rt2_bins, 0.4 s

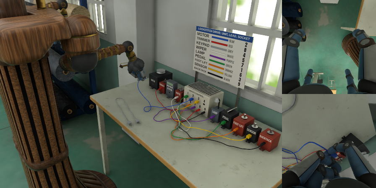R 693 109 931, 35 -7 -93, 92 -13 36, 0, tips 0 32 125, 9 -1 163, -1 -29 69, -9 -1 163. L 400 650 1162, 0 0 -100, 67 -74 0, 195, tips 0 110 179, 110 0 179, 0 -110 179, -110 0 179. Base. Camera -351 -1149 1640, 57 69 -45, 77 -64 -2

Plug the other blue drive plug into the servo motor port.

0 162 157 77 129 133 149 255 128 128 128 128 128 128 128 128 128 128 128 128 128 128 128 128 128 128 0 128 128 128 128 128 128 128 128 128 128 128 128 128 128 128
